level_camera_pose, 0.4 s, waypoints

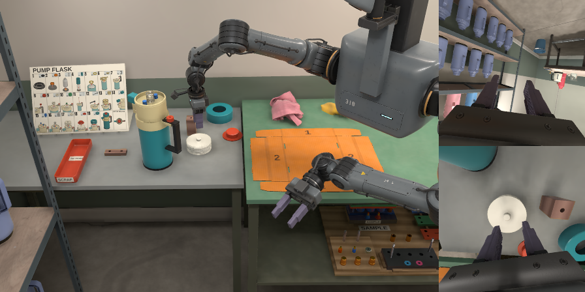R -115 1017 1647, 0 100 0, -25 0 97, 41. L 162 952 1004, -66 39 -64, 69 0 -72, 49. Base. Camera 1876, -2 57 82, 100 3 0
R471754662500600500475500597041 L540738501434539436569500428049 B500500500

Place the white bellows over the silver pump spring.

R471764659500600500476500597041
